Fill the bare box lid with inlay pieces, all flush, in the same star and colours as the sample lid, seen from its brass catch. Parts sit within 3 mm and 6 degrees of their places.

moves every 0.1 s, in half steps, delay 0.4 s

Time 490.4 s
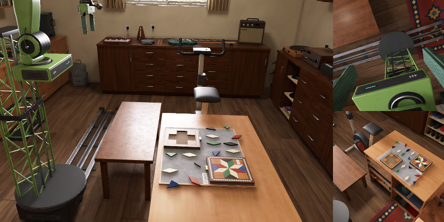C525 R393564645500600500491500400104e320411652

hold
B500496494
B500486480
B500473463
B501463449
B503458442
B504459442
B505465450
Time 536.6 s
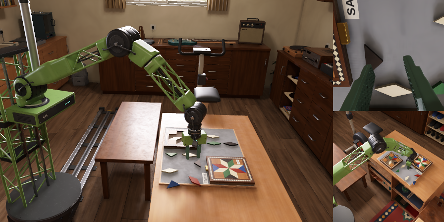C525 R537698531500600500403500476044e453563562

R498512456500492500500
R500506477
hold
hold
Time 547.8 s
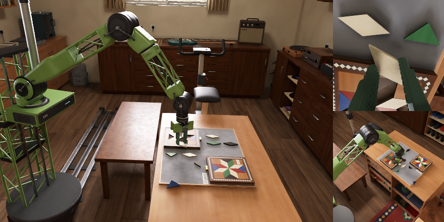C525 R526698573500600500404500471030e452547590

R506506518502516499500
R502502506
hold
hold
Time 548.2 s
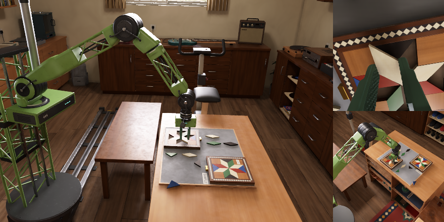C525 R530700586500600500400500503030e456550598

R500506500500502500500
R501512502
R501514502
R500512500
R500508500
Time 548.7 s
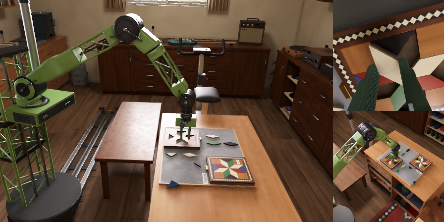C525 R530701587500600500400500505030e456550599

R500506500500500500510
R500504500500500500504
hold
hold
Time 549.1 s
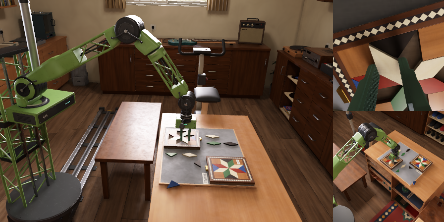C525 R531704587500600500400500506030e457552599

hold
hold
R500490500
R500480500500496500530
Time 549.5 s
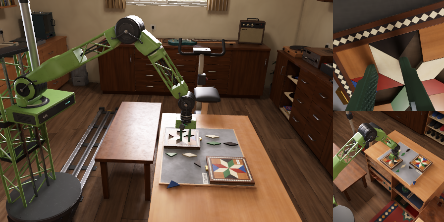C525 R531704587500600500400500506034e457552599

R500482500500482500500
R503492500500464500500
R504496502500448500500
R502494503500438500500
R501496504500434500500
R501498504500432500500
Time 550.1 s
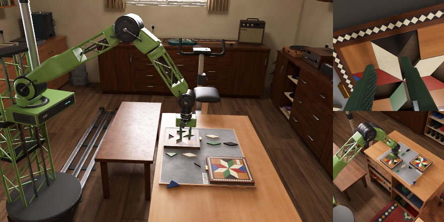C525 R531701587500600500400500496049e456550599

R504496505500432500500
R504496505500432500500
R504500505500432500500
R504500505500434500500
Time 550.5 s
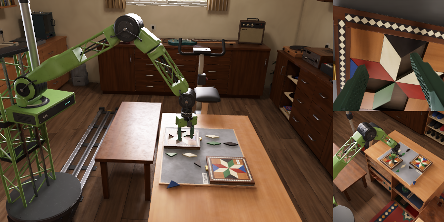C525 R531700588500600500413500450064e456550599

R504500505500436500500
R501500504498440501500
R501502502491450502500
R503504498484464502500
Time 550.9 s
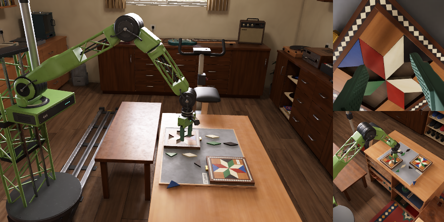C525 R532700589500600500450500413064e456550600

R500508497488480501500
R499514498
R499514498
R502510499
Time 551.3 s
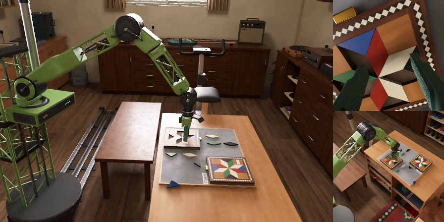C525 R532700589500600496490495401064e457550603

R502504496
R499500493
hold
hold
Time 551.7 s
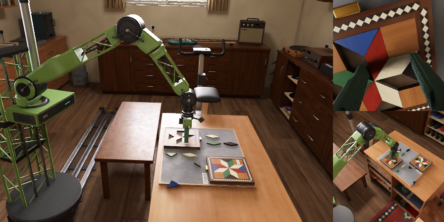C525 R532702589499600492496492400064e458552603

R500496500
R500488503
R501476504509500498500
R501470507516500498500
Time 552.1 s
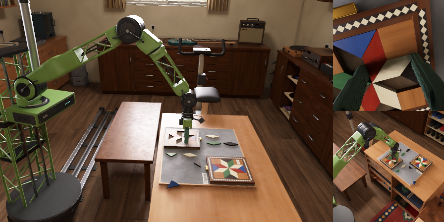C525 R532703588499600492496492400064e458552603

R500478503512500499500
hold
R501500502501500502500
hold
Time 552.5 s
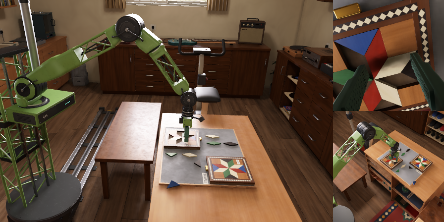C525 R533699589500600496495496400064e456549601

hold
R499494486500496500480
R499486470500490500500
R499484447500486500500
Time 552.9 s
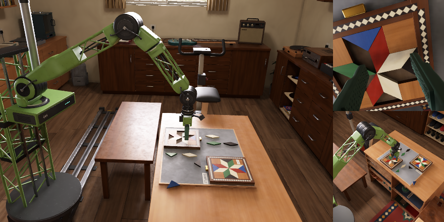C525 R532697589500600500496500400064e455548601

R500490429500484500500
R500500416500482500500
R498506410500482500500
R500516416500484500500
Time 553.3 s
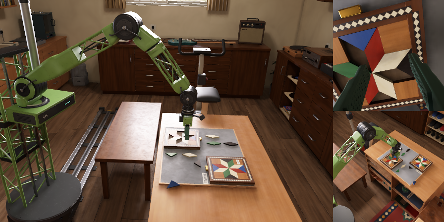C525 R532695585500600500501500400048e454547596

R499524427500484500500
R501530449500486500500
R501526469499490498500
R499516486
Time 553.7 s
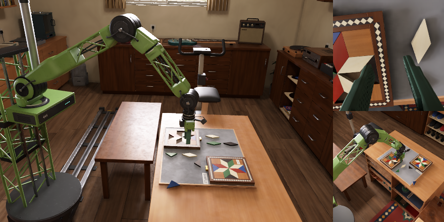C525 R532695566500600500514500401044e453551584

hold
R500500500
hold
R503502500
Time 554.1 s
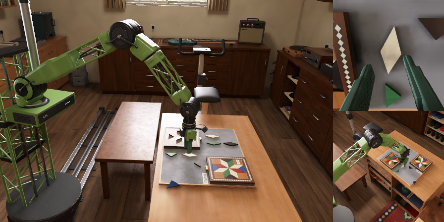C525 R532701556500600500523500403044e454555579

R511514501
R518526501500498500500
R513528500
R504518499500500500500
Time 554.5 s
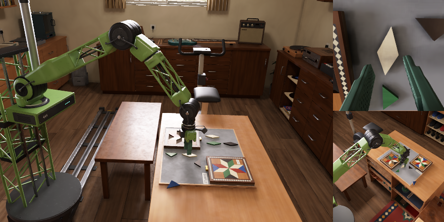C525 R533701556500600500523500403044e455555579

R500510500
R500508500500500500482
R500502500
hold
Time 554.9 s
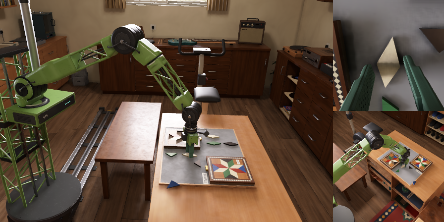C525 R535706556500600500524500403044e457560579

hold
R500496500
R500478503500500500495
R498460507500502500500
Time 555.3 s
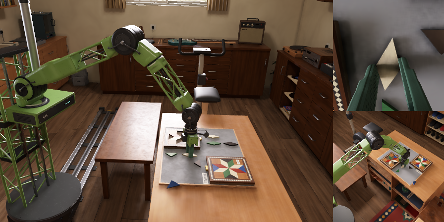C525 R535707556500600500524500403030e457561578

R494458528500514500500
R488470553500528500500
R483480576501542502500
R479484590501552502500
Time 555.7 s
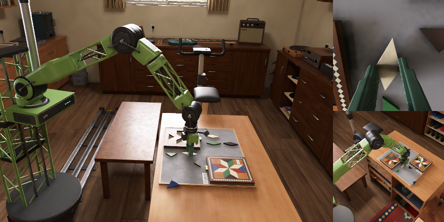C525 R535702556500600500523500403030e456558579

R478490596500554500500
R478496598500554500500
R479502597501554502500
R477506594501554502500
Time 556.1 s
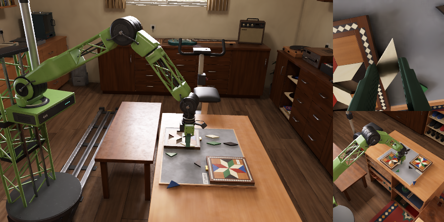C525 R531697572500600500493500400030e454550589

R480510584500554500500
R482512572500550500500
R489514551500540500500
R491514535500530500500
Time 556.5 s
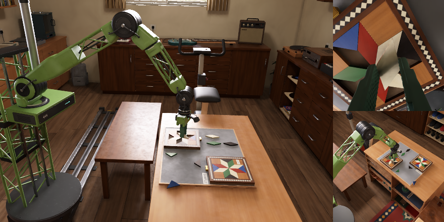C525 R526698593500600500453500412030e454545603

R495508516500516500500
hold
hold
R501506502
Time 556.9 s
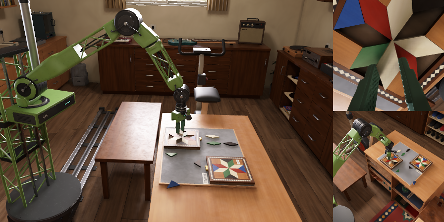C525 R523700606500600500428500431030e454545611

R501512502
R500514500
R500512500
R498510501
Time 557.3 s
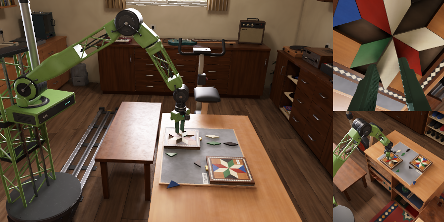C525 R523701606500600500426500432030e455545612

R498506501500500500510
R500502500502500499504
hold
hold
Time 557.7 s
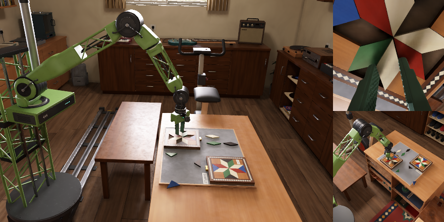C525 R523704607500600500426500432030e456547612

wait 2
R502490499
R504480499
R523476500500496500500
R546480500500492500510
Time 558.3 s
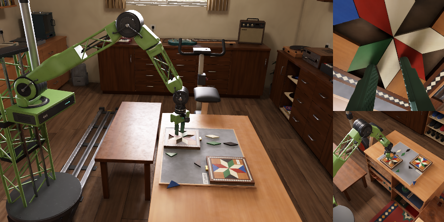C525 R523704607500600500426500432034e456547611

R567486501500488500500
R581488500500486500500
R588494500500486500500
R588498500500486500500
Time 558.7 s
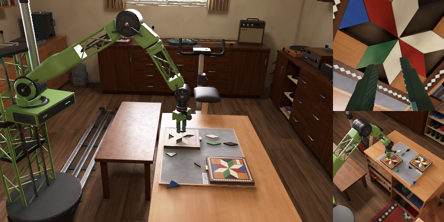C525 R529699606500600500428500430035e455547612

R590502501500486500500
R588506500499486498500
R580508499499486498500
R570510499500486497500
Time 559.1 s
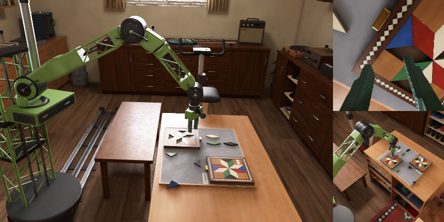C525 R547697607500600500436500423044e462557612

R556514500502488499500
R537514499500492500500
R518510501
R506502501
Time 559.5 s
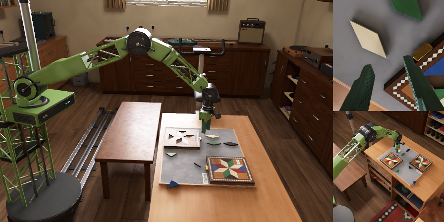C525 R565699607500600500445500416044e469573612

hold
hold
R508516497
R512528493
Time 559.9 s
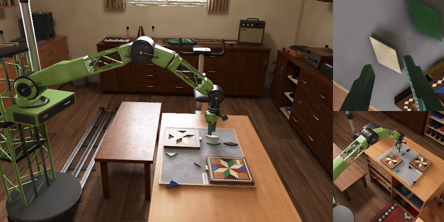C525 R570701607499600500448500414044e471579613

R509532495
R502520499
R500508500
R500506500
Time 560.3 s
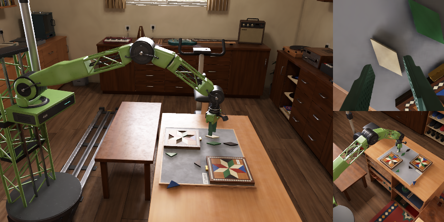C525 R572704606500600500448500414044e472583612

R500502500
R500500500500500500482
hold
hold
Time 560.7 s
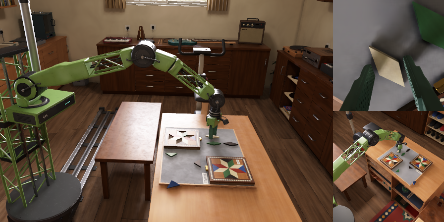C525 R572707606500600500448500414044e473585612

hold
hold
R500500500500500500494
R500488500
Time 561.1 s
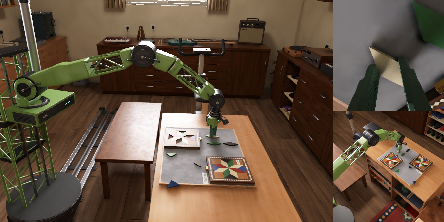C525 R572707606500600500448500414030e473585612

R497468500
R485456497500494500500
R465462494500488500500
R443474491500480500500
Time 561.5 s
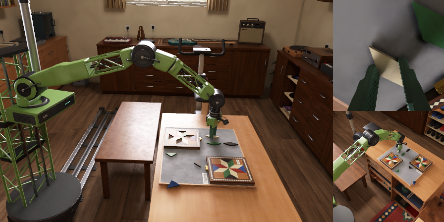C525 R572706606500600500448500414030e473585612

R426480489500472500500
R415488488500470500500
R412498488501468502500
R417504488500468503500
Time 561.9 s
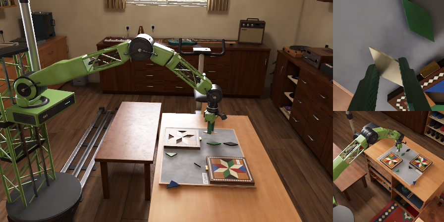C525 R565699604500600500457500410030e468572611

R429510487498470501500
R444514490500474500500
R462516494501480502500
R479512496501488502500
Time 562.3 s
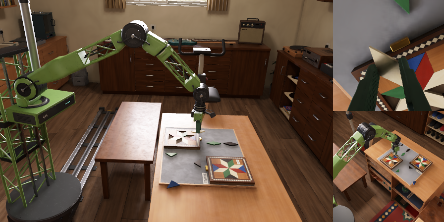C525 R546698602500600500480500402030e461556609

hold
hold
hold
hold
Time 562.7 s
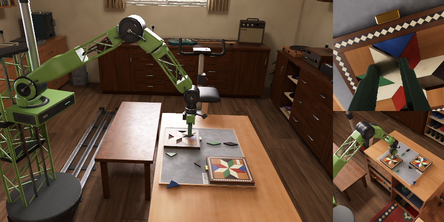C525 R537701600500600500495500400030e459552607

R501506502
R503512500
R503514500
R500510500
R500508500
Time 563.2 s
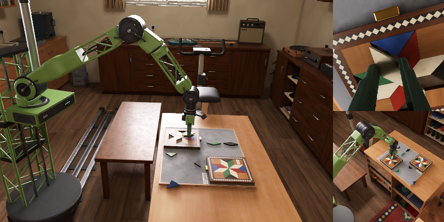C525 R537701600500600500495500400030e459553607

R501506502499498498510
R501504502499498498504
R500502500500500500500
R500504500
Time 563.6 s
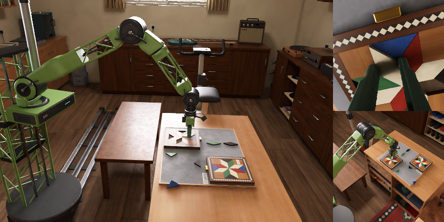C525 R537704600500600500495500400030e460555607

hold
R500502500
hold
hold
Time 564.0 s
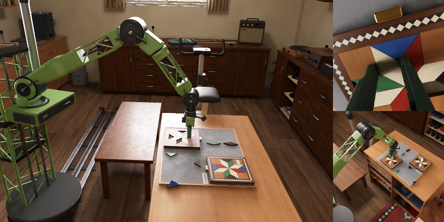C525 R537704600500600500496500400034e460555608

hold
R500490500
R500480500500498500530
R500480503500490500500
R499490506500480500500
R499494508500470500500
R499492508500462500500
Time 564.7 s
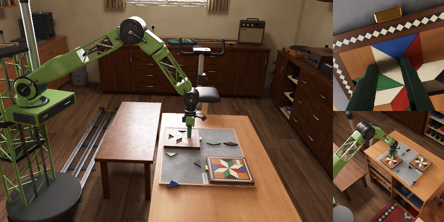C525 R537702600500600500496500400036e459553608

R499494511500460500500
R497498512500460500500
R497498515500460500500
R497500515500460500500
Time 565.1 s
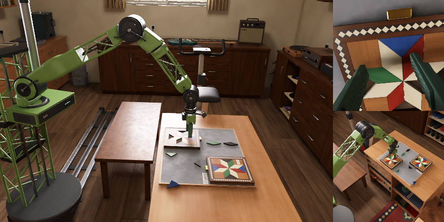C525 R537700602500600500518500402064e458552609

R497502512500462500500
R497504510497464500500
R501502504494470495500
R503504500488478491500
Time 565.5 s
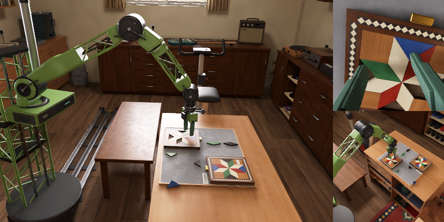C525 R536699605500600500548500412064e458551611

R502508499491490492500
R501514502
R502514499
R502508499
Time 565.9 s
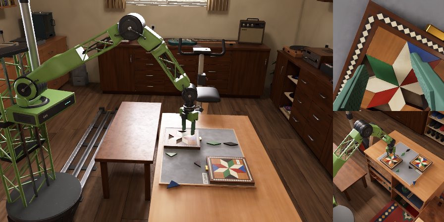C525 R536700606504600495567494426064e458550613

R502508496
R505508494
hold
R502506496497500500500
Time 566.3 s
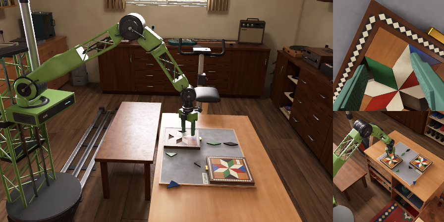C525 R536702606506600495567492426064e458551614

R500502497
R500494500
R497476502506500505500
R495468504511500511500
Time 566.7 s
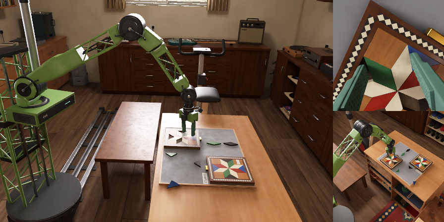C525 R537702606505600495568493427064e458551613

R498480501
R500492503504500502500
hold
R500500500
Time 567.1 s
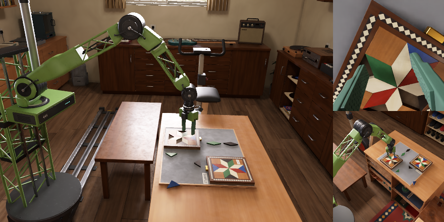C525 R536698606501600499568498426064e457550612

R503500500500502500480
R511494494500516500500
R521488488500532500500
R537486479500546500500
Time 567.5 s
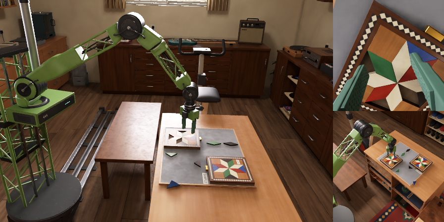C525 R536697606500600500568500426064e457549612

R552490472500556500500
R563496464500558500500
R570500460500558500500
R572506459500560500500
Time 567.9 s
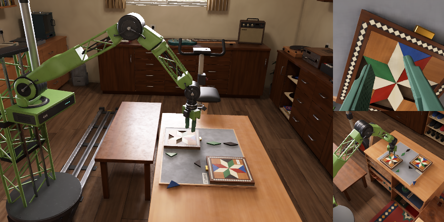C525 R541695604500600500549500413044e458551610

R570512460499560498500
R561518465499558498500
R552524469500554500500
R538526478500542500500
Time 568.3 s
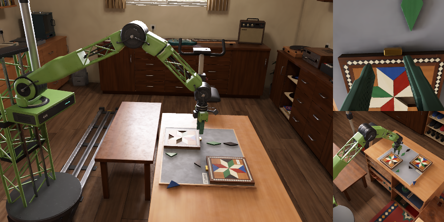C525 R556695595499600501506501400044e464563605

R525524486499530498500
R511512494499518498500
R504504499
hold
